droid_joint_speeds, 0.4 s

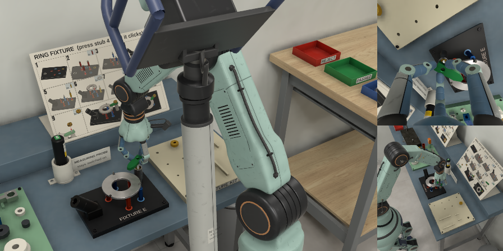R joints -13 20 107 -9 43 -103, 457 85 94, 6 -6 -100, -53 85 -8, 21, tips 0 -17 146, 17 10 146, -16 9 147. Torso joints 276. Base. Camera -555 562 978, 69 -45 -57, -53 -85 2

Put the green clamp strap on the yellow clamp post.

[0.00, 0.07, 0.03, -0.02, -0.10, 0.02, 0.96, 0.000, 0.000, 0.000, 0.000, 0.000, 0.000, 0.000, 0.000, 0.000, 0.000, 0.000, 0.000, 0.000]
